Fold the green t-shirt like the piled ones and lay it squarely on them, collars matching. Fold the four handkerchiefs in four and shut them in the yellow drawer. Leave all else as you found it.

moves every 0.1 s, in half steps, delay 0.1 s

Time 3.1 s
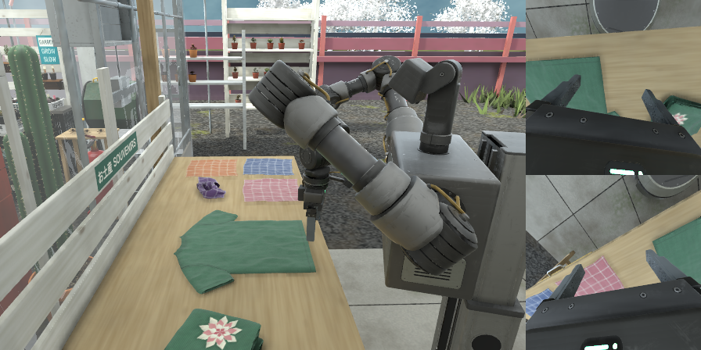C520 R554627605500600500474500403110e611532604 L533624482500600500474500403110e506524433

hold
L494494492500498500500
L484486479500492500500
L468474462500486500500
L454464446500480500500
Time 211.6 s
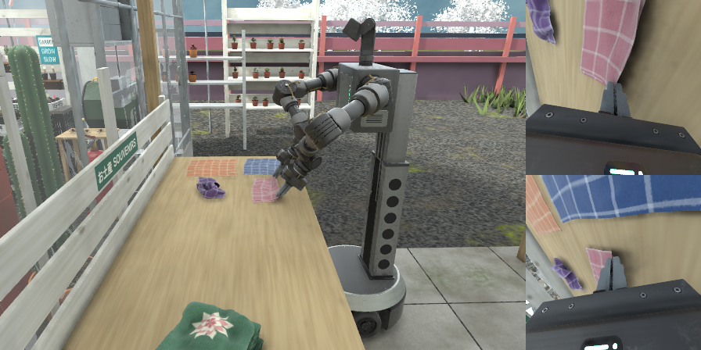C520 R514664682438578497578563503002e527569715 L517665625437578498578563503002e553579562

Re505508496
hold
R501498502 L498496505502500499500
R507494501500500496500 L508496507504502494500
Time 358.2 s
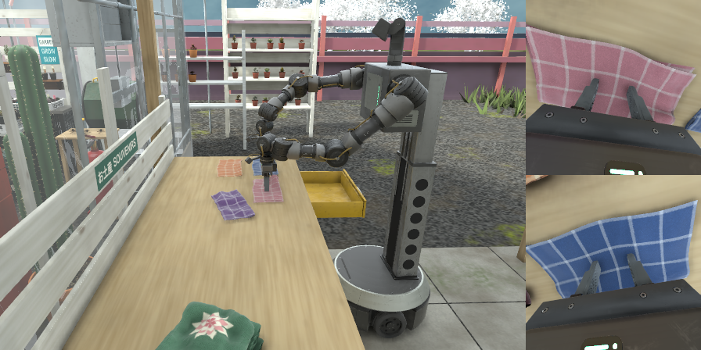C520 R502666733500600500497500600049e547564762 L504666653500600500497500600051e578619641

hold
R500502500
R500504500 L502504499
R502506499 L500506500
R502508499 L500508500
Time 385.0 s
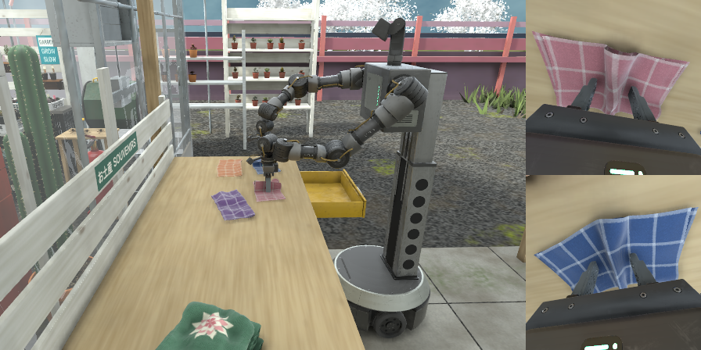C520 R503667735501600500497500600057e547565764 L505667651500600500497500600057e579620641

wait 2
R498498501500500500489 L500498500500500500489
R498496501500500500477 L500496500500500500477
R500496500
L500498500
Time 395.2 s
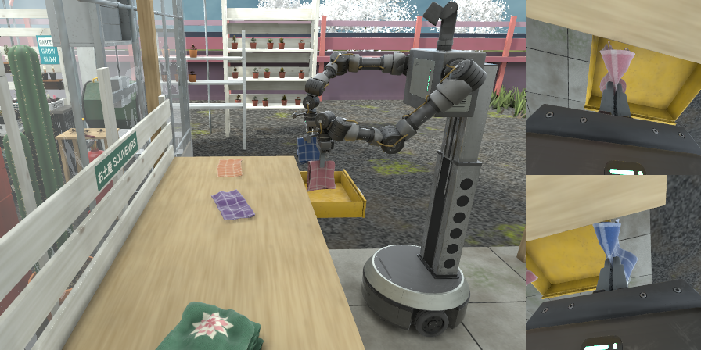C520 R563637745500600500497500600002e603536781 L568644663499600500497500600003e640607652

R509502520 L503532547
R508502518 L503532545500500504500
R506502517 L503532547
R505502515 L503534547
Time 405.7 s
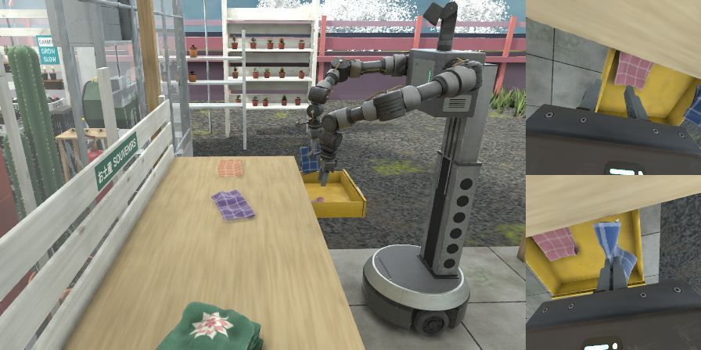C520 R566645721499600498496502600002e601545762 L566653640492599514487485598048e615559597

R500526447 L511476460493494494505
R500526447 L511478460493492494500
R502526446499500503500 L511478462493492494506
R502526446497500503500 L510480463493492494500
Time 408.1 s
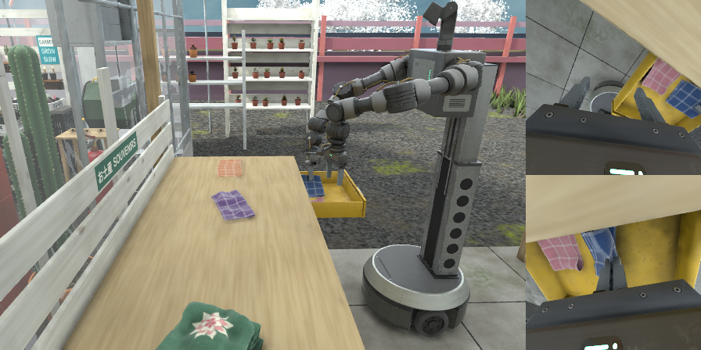C520 R562683719492591460492540591002e610577770 L573642617500600500467500594079e619550585

R483536536480498505500
R486530528482498504500
R491522519486498504500
R496512511
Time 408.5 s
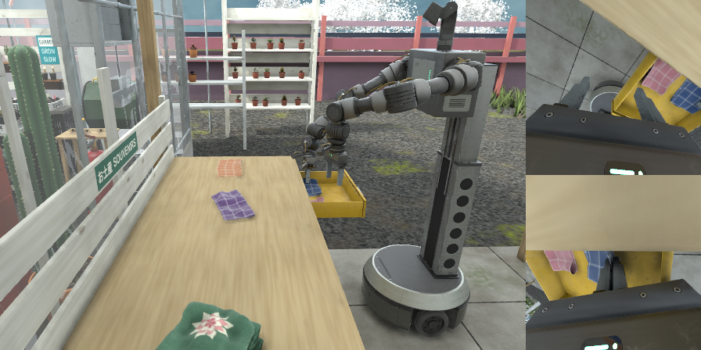C520 R559689725490585448490551586002e615586770 L573642617500600500467500594079e619550585

hold
hold
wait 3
L499500498
hold
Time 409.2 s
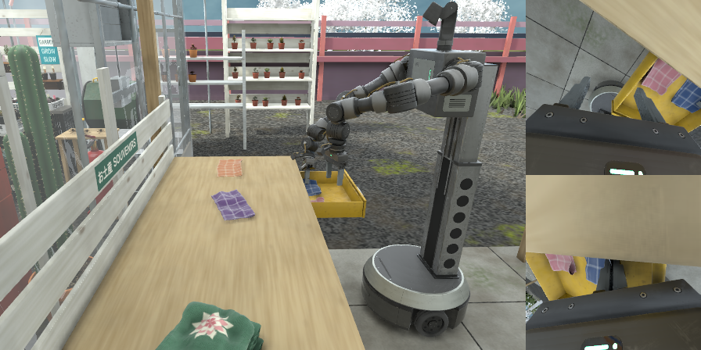C520 R559690725490585448490551585002e616587769 L573642617500600500467500594079e619550585

hold
hold
R500498500500500500516
hold
R501500502500502500500
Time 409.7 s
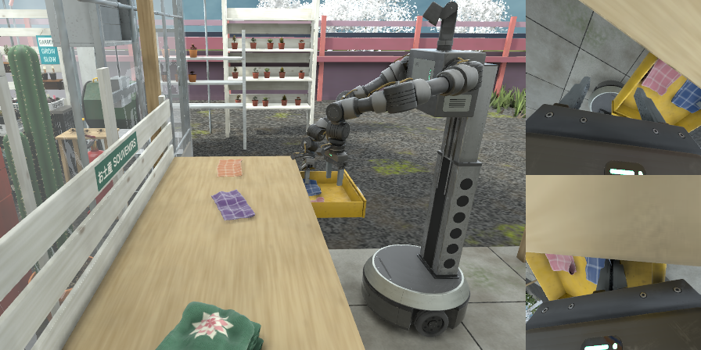C520 R559690725490585448490551585010e616587769 L573643617500600500467500594079e619550585

R501500502
R501496506502500499500
R499492513504500500500
R499482518509502500500
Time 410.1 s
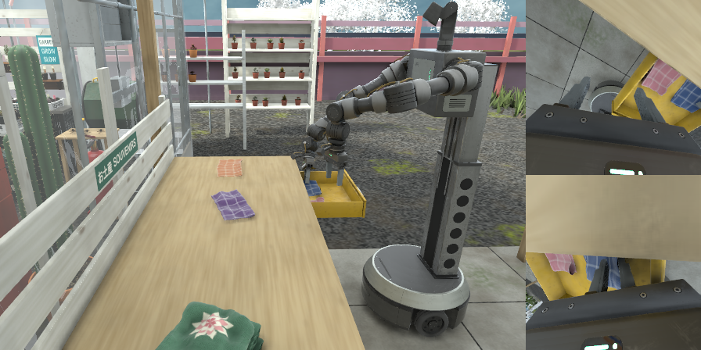C520 R559689726490585449490550586018e615586771 L573643617500600500467500594079e619550585

R500472520513502499500
R499456518515502500500
R501444513518502501500
R501430506522502499500 L502500499
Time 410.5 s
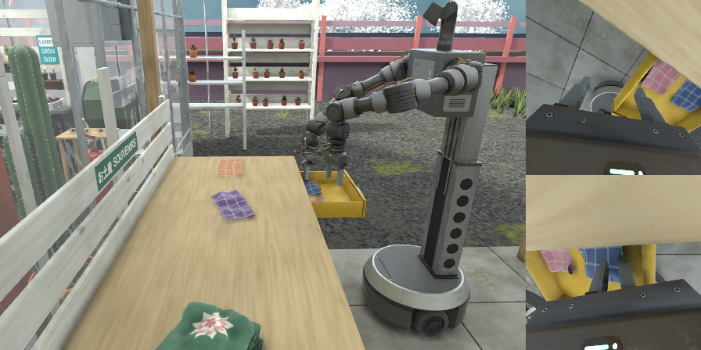C520 R559682730488590457492542590018e611575779 L573643617500600500467500594079e619550585

R502426504523502498512
R503432501523502496500
R507440501524502494524
R508444503523502492500
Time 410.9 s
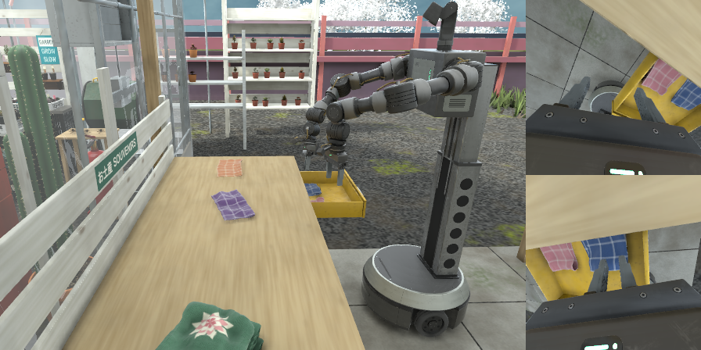C520 R559668731489595472494527596035e606561780 L573643616500600500467500594079e619550585

R508446503522502490519
R508444503524502489500
R510442502524502489524
R510440502522502490500
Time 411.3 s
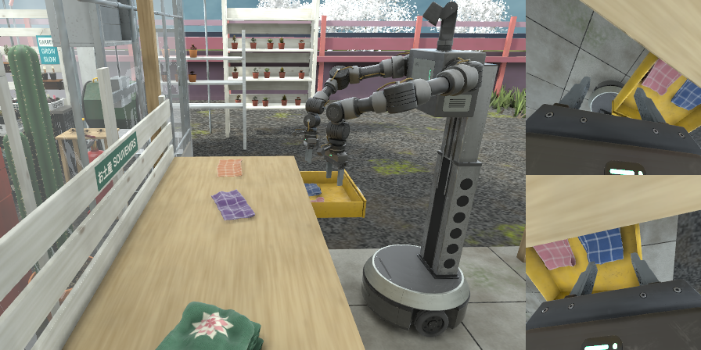C520 R561657731494599488496512599067e603551773 L573643617500600500467500594079e619550585

R510444502519500489500
R505464502514500492500
hold
R501500502
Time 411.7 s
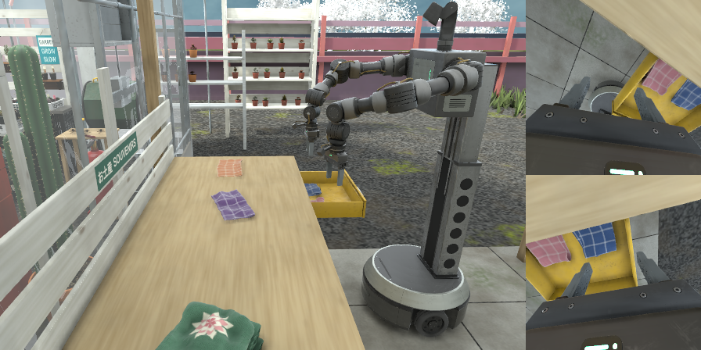C520 R563647732500600500497500600080e602545767 L573643616500600500467500594079e619550585

hold
hold
B502500500
B509500500
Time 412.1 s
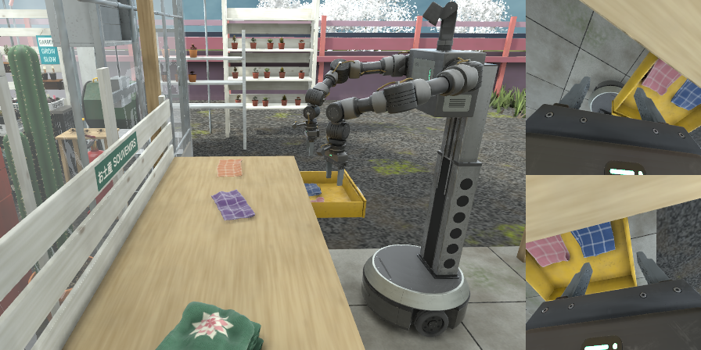C520 R563648732500600500497500600080e601545767 L573643617500600500467500594079e619550585

B518500500
B528500500
B537500501
B545500501
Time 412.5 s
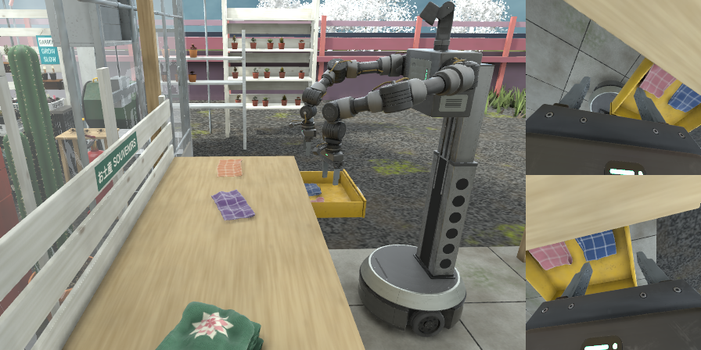C520 R554647732500600500497500600080e590545767 L565642616500600500467500594079e608550585

R497502499 B551500501
B556500501
B561500501
B563500501
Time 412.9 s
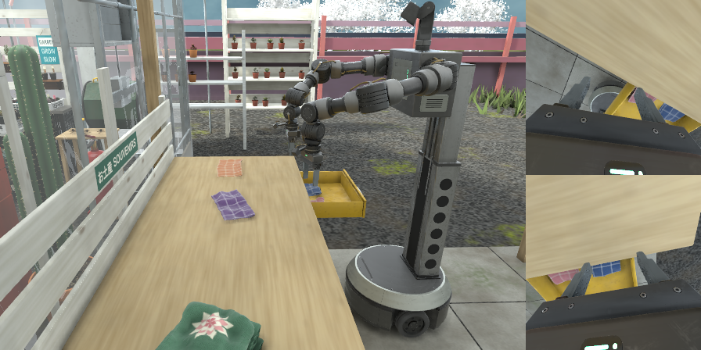C520 R531647730500600500497500600080e566545765 L542642615500600500467500594079e585550583

B565500501
B563500501
B562500501
B560500501
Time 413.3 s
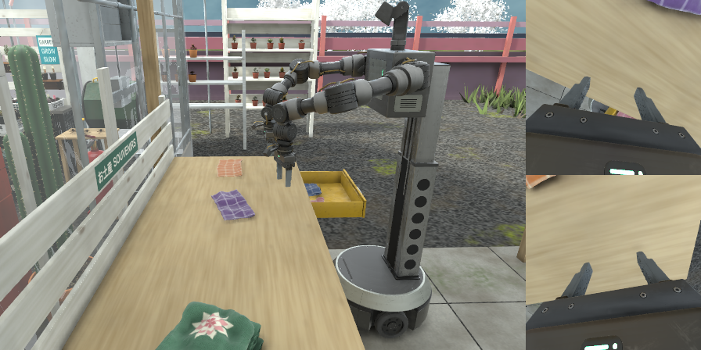C520 R502648729500600500497500600080e538545764 L514643613500600500466500594079e557550582

B555500501
B548500501
B542500500
B535500500
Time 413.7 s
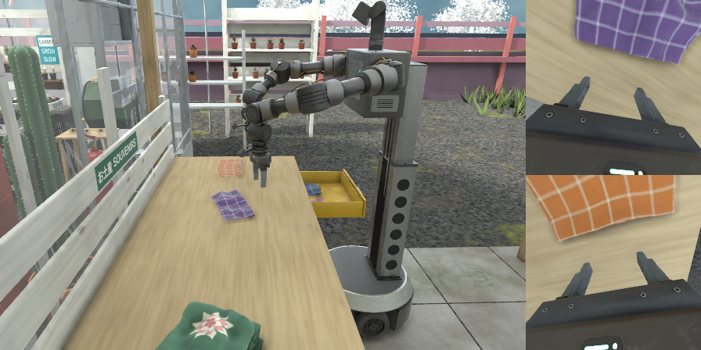C520 R479648727501600500496500600080e516545763 L491643612500600500466500594079e536550581

B525500500
B515500500
hold
hold
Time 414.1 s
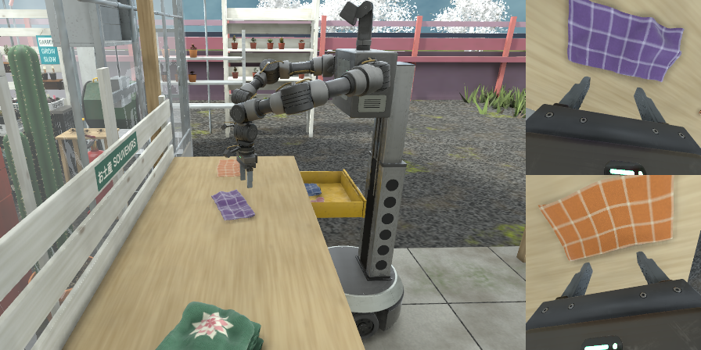C520 R470648727501600500496500600080e509545762 L481643612500600500466500594079e528550581

hold
hold
hold
hold
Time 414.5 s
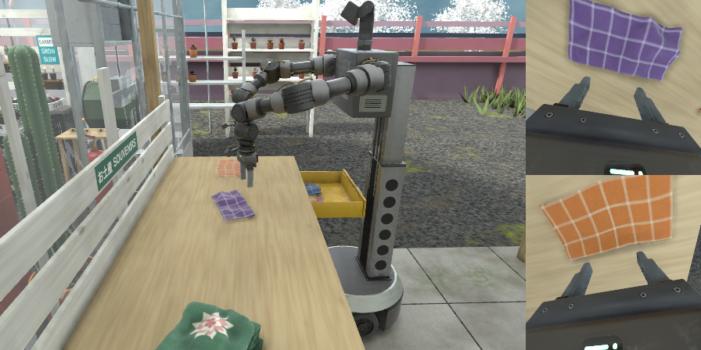C520 R471647727500600500496500600080e509545762 L482642612500600500466500594079e528550581

hold
hold
hold
hold
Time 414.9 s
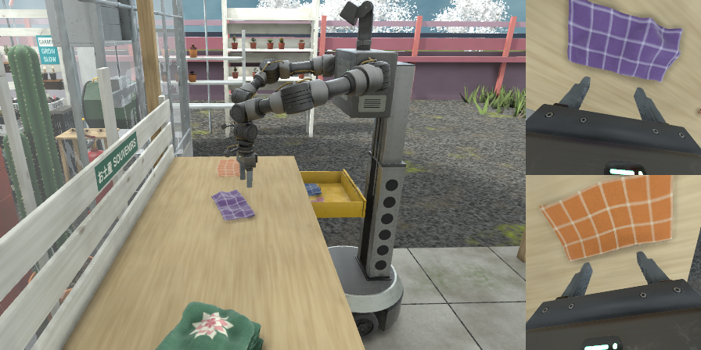C520 R470647727500600500496500600080e509545762 L482643612500600500466500594079e528550581

hold
R499508503 L498510501
R500514504 L497520503
R500524504500498500500 L496532506
